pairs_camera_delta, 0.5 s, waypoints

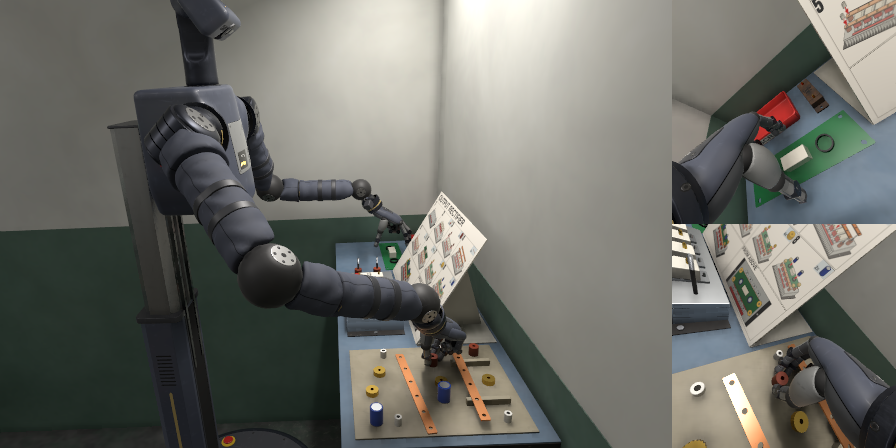R 213 292 982, -6 90 43, 76 -24 61, 16, tips 15 31 125, 24 61 126, 7 62 125, -10 40 66, -21 39 60. L 197 67 1574, 4 95 32, -100 4 1, 94, tips 15 8 124, 24 -101 125, 6 -101 125, -10 -40 66, -22 -39 60. Base. Camera 1475, -4 -95 -32

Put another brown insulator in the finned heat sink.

R: position x=-11 y=-22 z=+3 rotation rx=+0.0 ry=-0.1 rz=+0.4 grip=-15 thumb thumb_x=+1 thumb_y=+12 thumb_z=-4 index index_x=-1 index_y=-5 index_z=-2 middle middle_x=-1 middle_y=-4 middle_z=-2 ring ring_x=+0 ring_y=+0 ring_z=-4 little little_x=+1 little_y=+0 little_z=-3 | L: position x=+0 y=+1 z=+1 grip=-1 thumb thumb_x=+0 thumb_y=+0 thumb_z=+0 index index_x=+0 index_y=+1 index_z=+0 middle middle_x=+0 middle_y=-1 middle_z=+0 ring ring_x=+0 ring_y=+0 ring_z=-1 little little_x=+0 little_y=+0 little_z=+0 | base forward=+0 left=+0 turn_left=-0.1
